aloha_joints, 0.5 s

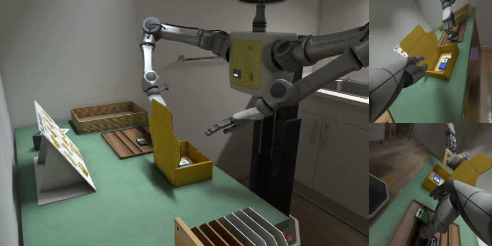R joints 93 62 -131 113 -17 11 85, 494 -142 906, 1 0 -100, 7 100 0, 93, tips 10 -4 133, 25 106 135, 7 105 136, -11 106 131. L joints 45 110 -83 143 42 -11 32, 422 346 978, 9 -6 -99, -70 70 -10, 40, tips 30 -104 101, 29 -155 105, 5 -166 110, -19 -156 105. Torso joints 754. Base. Camera 1070 1127 1396, -46 -83 -33, -88 48 0
[0.789, 1.916, -1.457, 2.502, 0.730, -0.198, 0.558, 0.39, 0.030, -0.104, 0.101, 0.029, -0.155, 0.105, 0.005, -0.166, 0.110, -0.019, -0.156, 0.105, 1.628, 1.080, -2.284, 1.975, -0.295, 0.200, 1.477, 0.90, 0.010, -0.004, 0.133, 0.025, 0.106, 0.135, 0.007, 0.105, 0.136, -0.011, 0.106, 0.131, 0.754, 0.000, 0.000, 0.000]

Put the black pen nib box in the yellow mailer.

[0.788, 1.916, -1.458, 2.502, 0.725, -0.197, 0.562, 0.38, 0.030, -0.104, 0.101, 0.029, -0.155, 0.105, 0.005, -0.166, 0.111, -0.019, -0.156, 0.105, 1.548, 1.112, -2.212, 1.699, -0.250, 0.464, 1.377, 0.91, 0.009, -0.004, 0.133, 0.025, 0.106, 0.135, 0.007, 0.105, 0.136, -0.011, 0.106, 0.131, 0.755, 0.000, 0.000, 0.000]
